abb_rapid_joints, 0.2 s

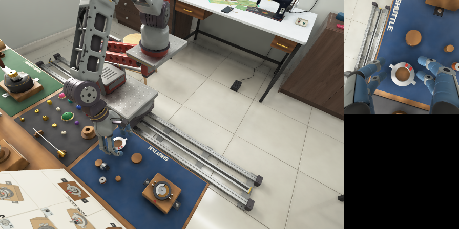R joints 72 47 92 29 46 -20, 574 -558 813, 33 11 -94, 31 -95 -1, 70, tips 18 -43 147, 18 43 147, -18 43 147, -18 -43 147. Torso joints 359. Camera 886 -767 1426, -30 56 -77, 82 56 9
MoveAbsJ [71.8,46.6,91.5,28.6,45.9,-20.5], vmax, fine, tool0;
g_MoveTo 69.8;
Set_thumb [18.4,-42.8,146.9];
Set_index [18.4,43.0,146.6];
Set_middle [-18.4,43.4,146.5];
Set_ring [-18.4,-43.4,146.8];
Set_torso [359.1];

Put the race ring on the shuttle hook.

MoveAbsJ [71.7,46.7,91.6,28.8,45.6,-20.5], vmax, fine, tool0;
g_MoveTo 69.5;
Set_thumb [18.4,-42.5,146.4];
Set_index [18.4,43.1,146.5];
Set_middle [-18.4,44.0,146.3];
Set_ring [-18.4,-43.8,146.4];
